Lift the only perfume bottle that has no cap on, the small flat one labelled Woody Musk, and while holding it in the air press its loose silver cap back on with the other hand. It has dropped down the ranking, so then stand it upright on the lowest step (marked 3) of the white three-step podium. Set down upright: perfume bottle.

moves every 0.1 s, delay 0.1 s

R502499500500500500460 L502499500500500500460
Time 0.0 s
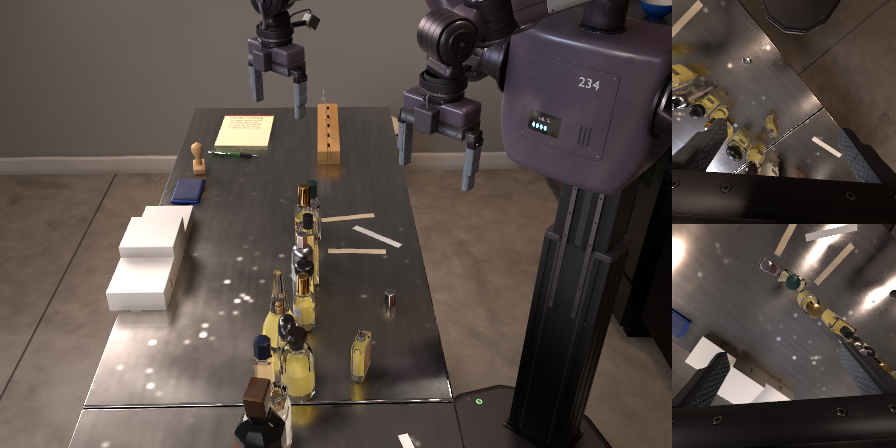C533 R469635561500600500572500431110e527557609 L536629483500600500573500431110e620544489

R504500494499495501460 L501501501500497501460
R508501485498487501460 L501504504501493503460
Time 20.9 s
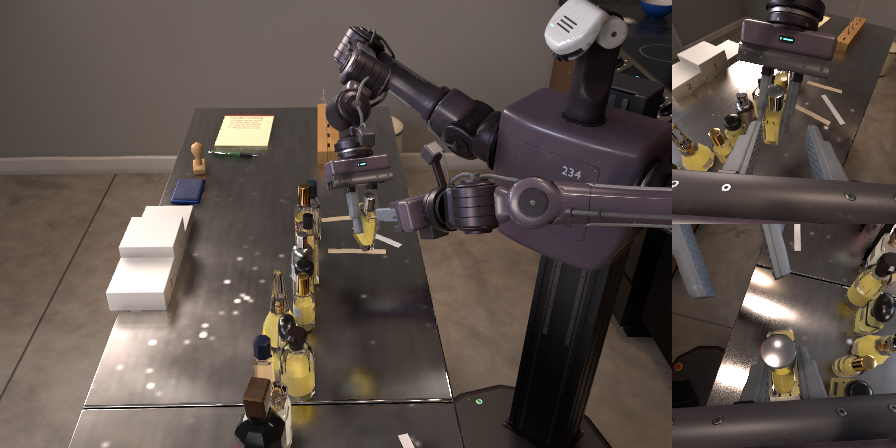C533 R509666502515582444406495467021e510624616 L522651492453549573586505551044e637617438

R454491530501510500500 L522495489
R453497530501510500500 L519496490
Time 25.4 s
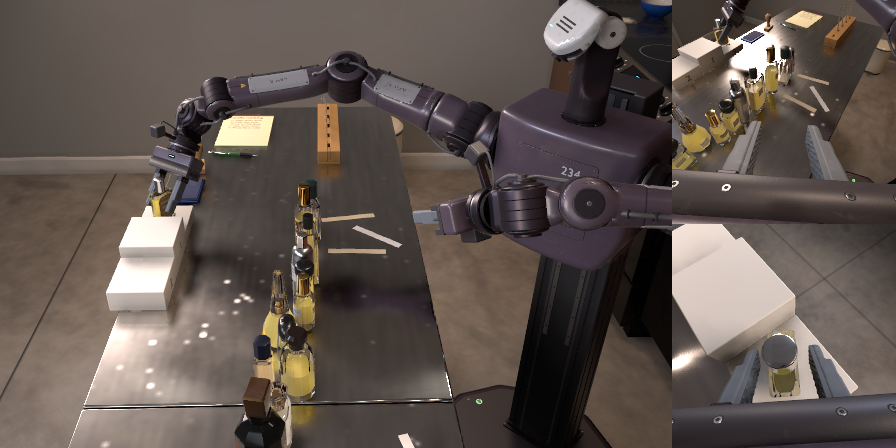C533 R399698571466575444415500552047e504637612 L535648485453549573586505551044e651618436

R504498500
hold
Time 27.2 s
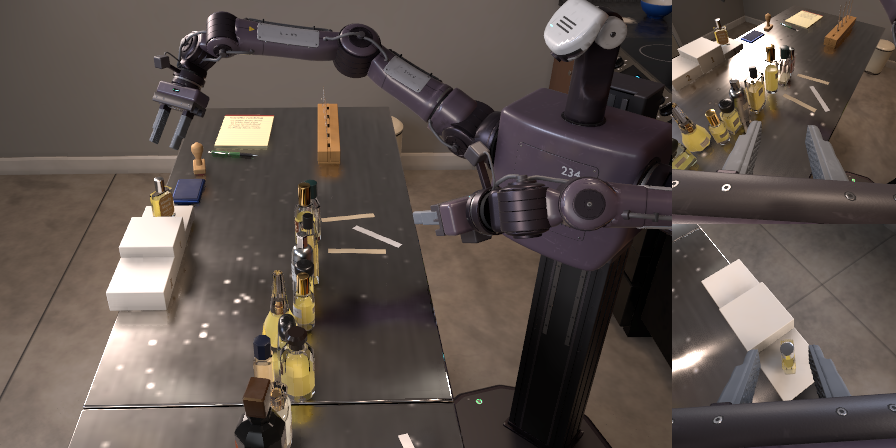C533 R404664579466576444415500552047e509622610 L535648485453549573586505551044e651618436

hold
hold
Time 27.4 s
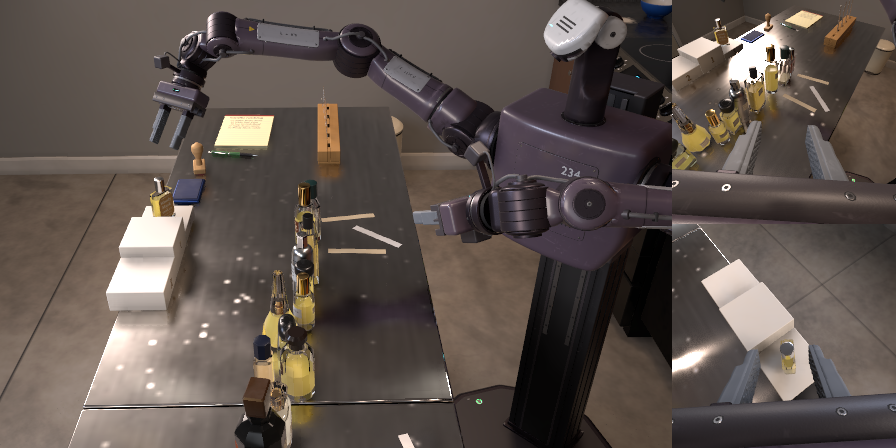C533 R404664579466576444415500552047e509622610 L535648485453549573586505551044e651618436

hold
hold
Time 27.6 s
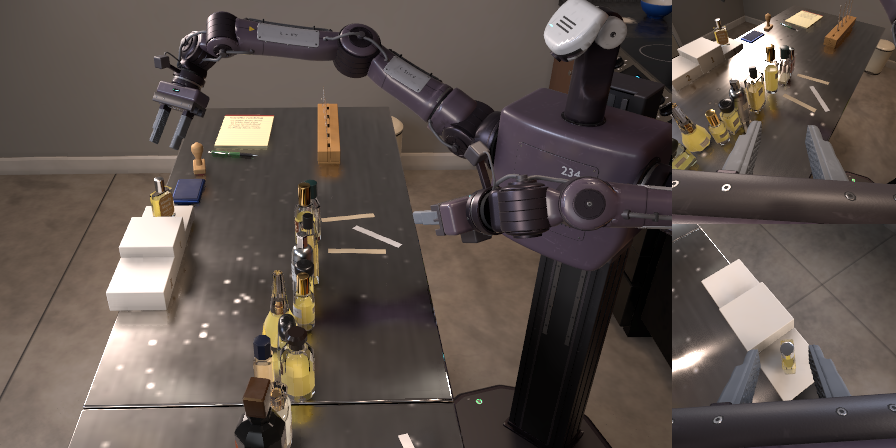C533 R404664579466576444415500552047e509622610 L535648485453549573586505551044e651618436

hold
hold
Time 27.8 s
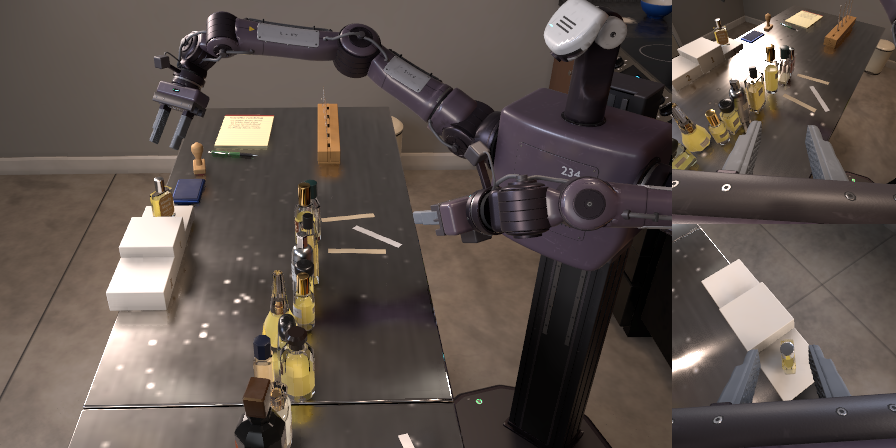C533 R404664579466576444415500552047e509622610 L535648485453549573586505551044e651618436

done
